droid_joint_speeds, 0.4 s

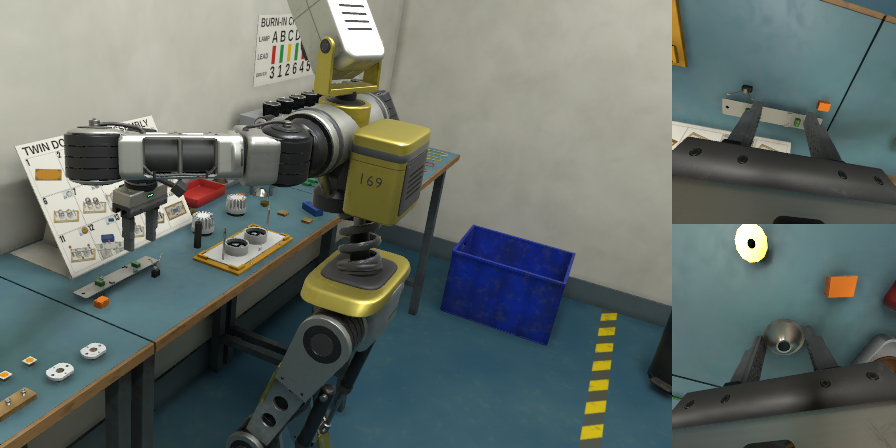R joints 59 56 -71 53 -99 74 -129, 481 -500 12, 0 0 -100, 83 56 0, 50. L joints 91 50 -104 118 -96 78 -113, 380 186 122, 1 0 -100, 2 100 0, 54. Torso joints 441. Base. Camera -421 1150 713, 33 -86 -38, -90 -41 13

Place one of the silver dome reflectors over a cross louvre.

[0.09, 0.12, 0.02, 0.21, -0.01, 0.14, 0.10, 0.64, 0.00, 0.00, 0.00, 0.00, 0.00, 0.00, 0.00, 0.51, 0.000, 0.000, 0.000, 0.000]
